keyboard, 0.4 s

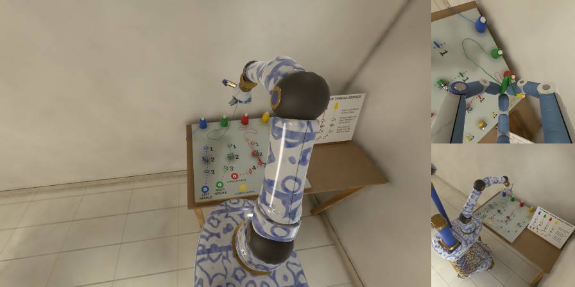R 115 495 680, -9 86 50, 78 -25 57, 11, tips 0 -14 133, 12 8 132, -10 7 131. Base. Head -6 51. Camera 1570, 0 78 62, 100 0 0

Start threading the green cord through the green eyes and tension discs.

> d8 r43 w11 x2
